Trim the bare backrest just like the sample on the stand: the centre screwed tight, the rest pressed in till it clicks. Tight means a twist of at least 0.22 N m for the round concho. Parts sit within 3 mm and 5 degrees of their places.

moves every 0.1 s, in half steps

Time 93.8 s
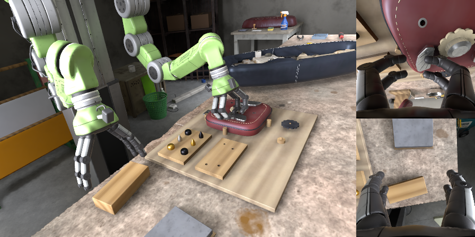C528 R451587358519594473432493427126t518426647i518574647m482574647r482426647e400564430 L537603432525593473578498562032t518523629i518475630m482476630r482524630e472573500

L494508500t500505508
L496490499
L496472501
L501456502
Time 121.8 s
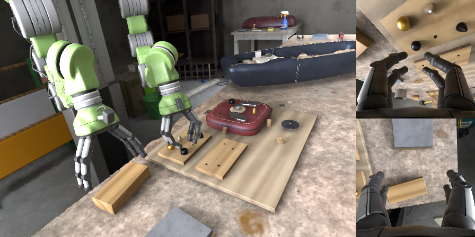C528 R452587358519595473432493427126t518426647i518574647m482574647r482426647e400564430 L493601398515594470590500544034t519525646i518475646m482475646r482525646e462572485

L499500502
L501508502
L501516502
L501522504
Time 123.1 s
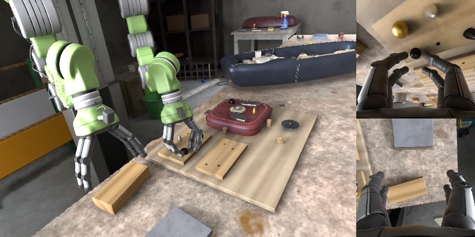C528 R452587358519595474432493427126t518426647i518574647m482574647r482426647e400564430 L493608398515594470590500544031t519523646i518477646m482477646r482523646e462574487

Lt500496500i500504500m500504500r500496500
Lt500496500i500504500m500504500r500496500
Lt500496500i500504500m500504500r500496500
Lt500496500i500504500m500504500r500496500
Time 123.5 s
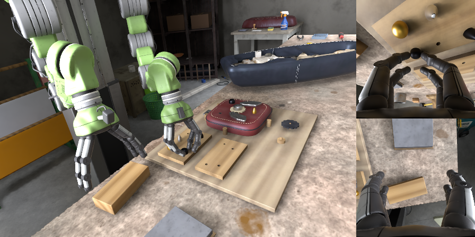C528 R452587358519595474432493427126t518426647i518574647m482574647r482426647e400564430 L493608398515594470590500544020t519518646i518481646m482482646r482518646e462574487

Lt500496500i500505500m500504500r500496500
Lt500501500i500499500m500504500r500496500
Li500499500m500504501r500496501
Lm500504501r500496501
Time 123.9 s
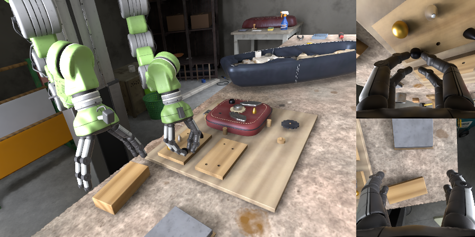C528 R452587358519595474432493427126t518426647i518574647m482574647r482426647e400564430 L493608398515594470590500544021t519518647i518481647m482486647r482513647e462574487

Lm500505500r500495500
Lm500506500r500494500
Lm500506500r500494500
Lm500505500r500494500
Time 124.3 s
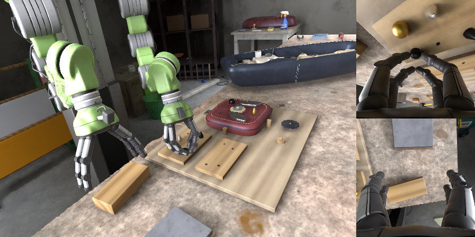C528 R452587358519595474432493427126t518426647i518574647m482574647r482426647e400564430 L493608398515594470590500544021t519518647i518481647m482493647r482507647e462574487

Lt500496499i500506498m500505498r500495498
Lt500491497i500514495m500511494r500489494
Lt499500500i500501500m500502499r500497499
Lt500496499i500506498m500508497r500491497
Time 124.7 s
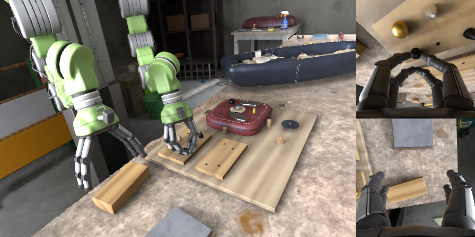C528 R452587358519595474432493427126t518426647i518574647m482574647r482426647e400564430 L493608398515594470590500544019t518518646i518483646m482493647r482506647e462574487

Lt500491496i500513495m500515493r500485493
Lt500487495i500518493m500520490r500480490
hold
Lr500481490
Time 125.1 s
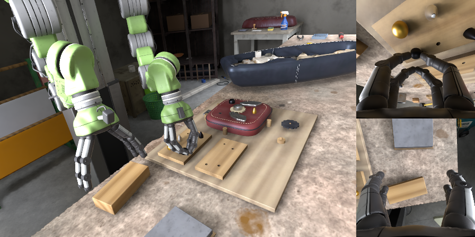C528 R452587358519595474432493427126t518426647i518574647m482574647r482426647e400564430 L493608398515594470590500544016t518516646i518484646m482494646r482505647e462574487

hold
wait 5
L501488504
L501474504
L501462504
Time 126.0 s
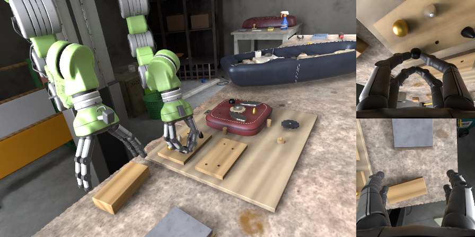C528 R452587358519595474432493427126t518426647i518574647m482574647r482426647e400564430 L493606398515594470590500544016t518516646i518484646m482494646r482505647e462574486

L505454509
L518458528500496500500
L535468550500490500500
L551478571500486500500
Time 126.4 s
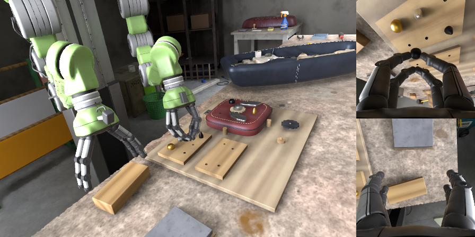C528 R452587358519595474432493427126t518426647i518574647m482574647r482426647e400564430 L497598404516594470589500546016t518516646i518484646m482494646r482505647e463572488

L559484583500482500500
L562486586500482500500
L564486586502482499500
L564488586502482499500
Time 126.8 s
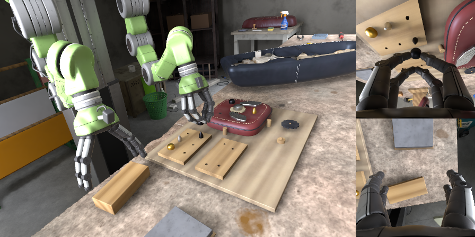C528 R452587358519595474432493427126t518426647i518574647m482574647r482426647e400564430 L510594421519594471582501557016t518516646i518484646m482494646r482505647e465574497

L564488586502480499500
L564488586502480499500
L561488583502482499500
L549496569502486499500
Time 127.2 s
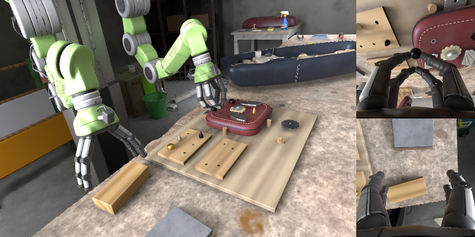C528 R452587358519595474432493427126t518426647i518574647m482574647r482426647e400564430 L523592436522594474575501567016t518516646i518484646m482494646r482505647e467574504

L535506550500488500500
L521514529
L510518514
L502512506
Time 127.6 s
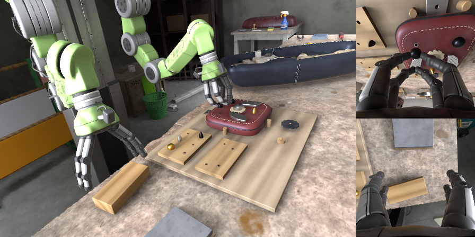C528 R452587358519595473432493427126t518426647i518574647m482574647r482426647e400564430 L530594446524594476570501571016t518516646i518484646m482494646r482505647e467575506

L499504502i499517493
Li499517493
Li499517493
Li499517493
L498502501502498499500i499517493
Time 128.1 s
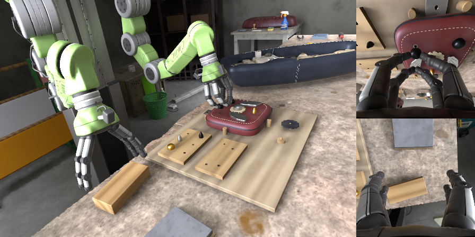C528 R452587358519595473432493427126t518426647i518574647m482574647r482426647e400564430 L530595446524594476570500572016t518516646i518484646m482494646r482505647e467576507

L498508501i498517493
L498510501i498517493
L499508502i498517493
L499508502i498517493
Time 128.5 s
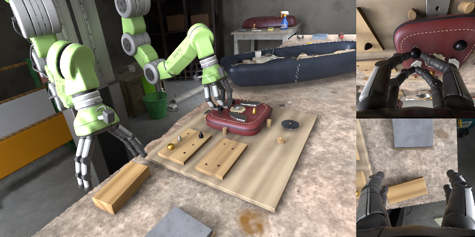C528 R452587358519595473432493427126t518426647i518574647m482574647r482426647e400564430 L530597446524594477569500572016t518516646i518484646m482494646r482505647e466576507

L499510502i498516493
L498510501i498516493
L498508501i498516493
L499508502i498516494
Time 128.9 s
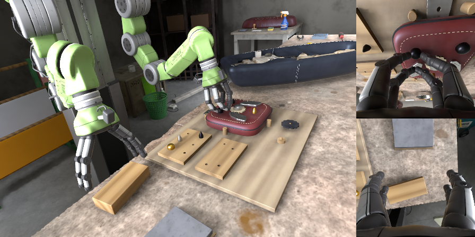C528 R452587358519595473432493427126t518426647i518574647m482574647r482426647e400564430 L530599445524594477569500572016t518516646i518484646m482494646r482505647e466577507

L499508502i498516494
Li498516494
Li498517493
Li498517493
Li498517493
L501500502t500485494i498521491m500523487r500477487
L501506502t500477488i498532482m500534477r500466476
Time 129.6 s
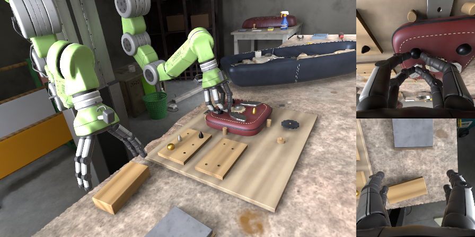C528 R452587358519595473432493427126t518426647i518574647m482574647r482426647e400564430 L530600446524594477569500572016t518516646i518484646m482494646r482505647e466577508

L499512502t500473485i498537478m500538472r500462471
L499516502i498538478m500538472r500462471
L498520501i498538478
L498522501i498538478r500462471
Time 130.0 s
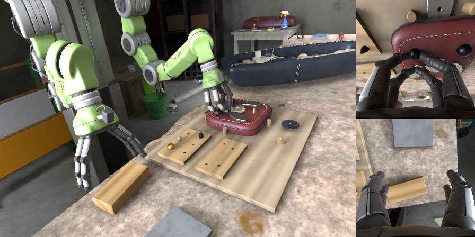C528 R452587358519594473432493427126t518426647i518574647m482574647r482426647e400564430 L530601446525594477569500572015t518515645i518484645m482495646r482504646e466578508

L499524502i498538478
L499526502
hold
L499528502
hold
L499528502
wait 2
L499526502t500486494i500521491m500522488r500478488
L499524502t500499500i500501500m500501500r500499500
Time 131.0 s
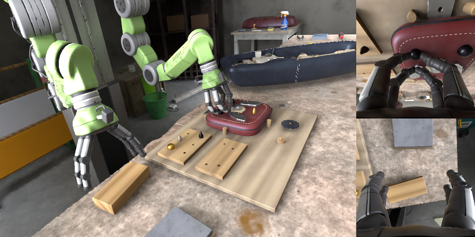C528 R451587358519594473432493427126t518426647i518574647m482574647r482426647e400564430 L530601445525594477569500572015t518515645i518484645m482495646r482504646e466578508

L499518502t500501500i500500501m500499500r500501500
L499512502t500501500i500499501m500499500r500501500
L499508502t500502500i500498501m500499499r500501499
L499504502t500502500i500497501m500498499r500502499
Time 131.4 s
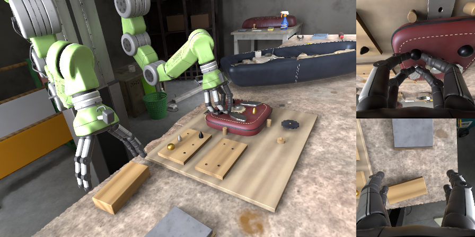C528 R452587358519595473432493427126t518426647i518574647m482574647r482426647e400564430 L530602445524594477569500572019t518518644i518483644m482492647r482507647e466578508

Lt500504500i500495501m500497499r500503499
L499502502m500498500r500502500
L499492502t501512501i500487502m500487500r500513500
L499478502t501520502i500479502m500478500r500522500
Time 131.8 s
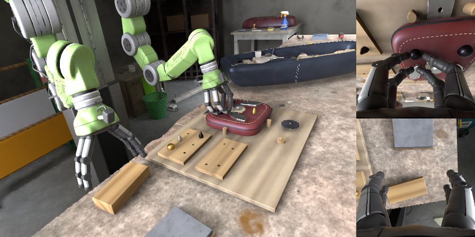C528 R452587358519595473432493427126t518426647i518574647m482574647r482426647e400564430 L530602445524594477569500572024t518521644i518481645m482490646r482510646e466578508

L499458502t500520501i500478501m500475500r500526500
L494444500500502500500t500517501i500482500m500477500r500524500
L476442488500508500500t500509500i500491500m500485500
L453448474500514500500t500503500i500498500
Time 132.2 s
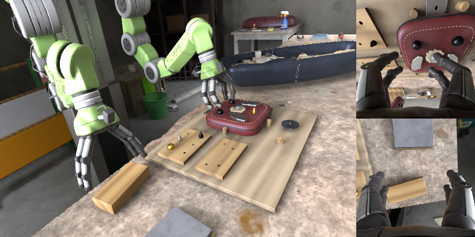C528 R452587358519595473432493427126t518426647i518574647m482574647r482426647e400564430 L528591444524594476571500570074t518546646i518456646m482461646r482539647e467574505

L435458462501520502500t500498500
L425468457501524502500t500497500
L420470454501524502500i500501500
L422472458501524502500
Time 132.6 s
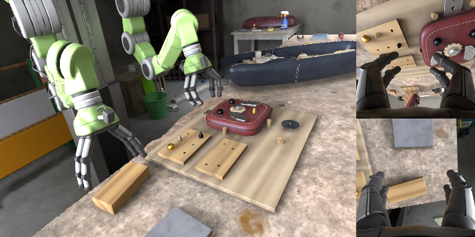C528 R452587358519595473432493427126t518426647i518574647m482574647r482426647e400564430 L512583435519594473581500558072t518544646i518456646m482458646r482542646e464570503

L431476463501522502500
L444480470500518500500
L460484478498512501500
L473490487499508502500
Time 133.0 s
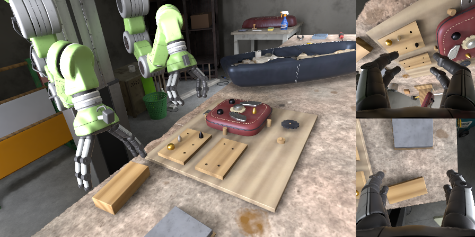C528 R452587358519595473432493427126t518426647i518574647m482574647r482426647e400564430 L500579428516595471588500547071t518544646i518457646m482458646r482542646e462567500

L488494495
L496498501
hold
hold
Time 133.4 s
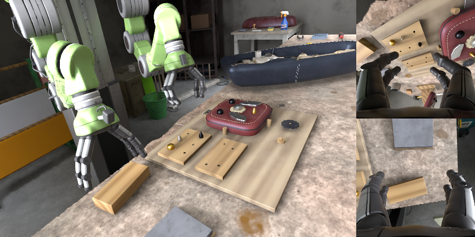C528 R452587358519595473432493427126t518426647i518574647m482574647r482426647e400564430 L498578427514595471589500545071t518544646i518457646m482458646r482542646e462566500

hold
hold
hold
hold
